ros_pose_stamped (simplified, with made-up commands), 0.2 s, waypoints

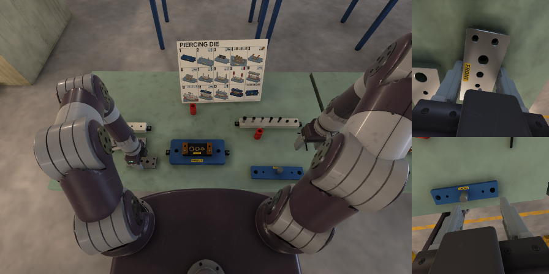R 336 -376 1056, 1 0 -100, 1 -100 0, 63. L 358 283 875, -1 0 -100, -100 9 1, 56. Base. Head -1 61. Camera 7 -1 1726, 48 -1 -88, -1 -100 0
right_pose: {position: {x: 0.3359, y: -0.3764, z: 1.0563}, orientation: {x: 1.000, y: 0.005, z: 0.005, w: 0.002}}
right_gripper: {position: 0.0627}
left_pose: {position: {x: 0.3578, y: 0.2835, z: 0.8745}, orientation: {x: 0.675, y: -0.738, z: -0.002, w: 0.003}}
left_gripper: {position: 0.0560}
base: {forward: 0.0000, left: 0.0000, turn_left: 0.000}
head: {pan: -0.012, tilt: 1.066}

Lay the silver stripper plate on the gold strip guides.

right_pose: {position: {x: 0.3361, y: -0.3764, z: 1.0564}, orientation: {x: 1.000, y: 0.005, z: 0.005, w: 0.002}}
left_pose: {position: {x: 0.3580, y: 0.2835, z: 0.8739}, orientation: {x: 0.674, y: -0.738, z: -0.002, w: 0.004}}
left_gripper: {position: 0.0456}
base: {forward: -0.0002, left: 0.0000, turn_left: 0.000}
head: {pan: -0.013, tilt: 1.066}
